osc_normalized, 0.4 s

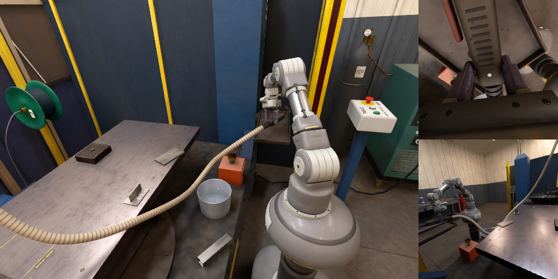R 192 -542 409, -10 8 -99, -87 47 13, 44. Camera 179 644 983, 28 -81 -52, -95 -29 -6

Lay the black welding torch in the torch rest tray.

[0.008, -0.002, -0.056, -0.014, -0.031, -0.005, 0.27]
